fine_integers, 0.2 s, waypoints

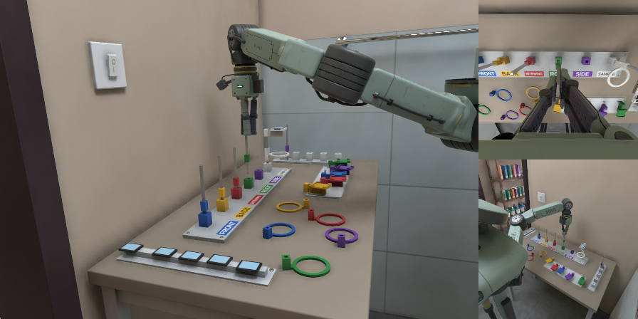R 768 31 181, 0 0 -100, 6 -100 0, 4. Base. Camera 364 935 324, 42 -88 -22, -90 -42 -5
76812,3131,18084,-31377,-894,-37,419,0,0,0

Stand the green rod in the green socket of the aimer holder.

76732,3014,17284,-31378,-891,-37,1,-67,4,1
